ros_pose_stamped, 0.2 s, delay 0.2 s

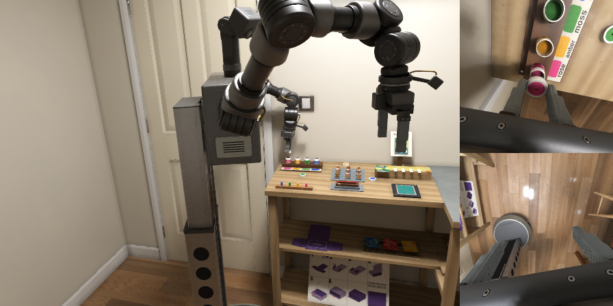R 440 -456 1334, 0 0 -100, 0 -100 0, 110. L 297 641 951, -10 3 -99, -28 -96 0, 32. Base. Camera 117 -1307 1611, -7 94 -32, 100 5 -8
right_pose: {position: {x: 0.4403, y: -0.4558, z: 1.3340}, orientation: {x: 1.000, y: 0.000, z: 0.000, w: 0.000}}
right_gripper: {position: 0.1100}
left_pose: {position: {x: 0.2969, y: 0.6409, z: 0.9513}, orientation: {x: -0.989, y: 0.140, z: 0.052, w: 0.009}}
left_gripper: {position: 0.0323}
base: {forward: 0.0000, left: 0.0000, turn_left: 0.000}

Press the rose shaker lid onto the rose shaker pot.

right_pose: {position: {x: 0.4399, y: -0.4558, z: 1.3342}, orientation: {x: 1.000, y: 0.000, z: 0.000, w: 0.000}}
left_pose: {position: {x: 0.2965, y: 0.6401, z: 0.9260}, orientation: {x: -0.989, y: 0.136, z: 0.052, w: 0.008}}
left_gripper: {position: 0.0183}
base: {forward: -0.0001, left: 0.0000, turn_left: 0.000}
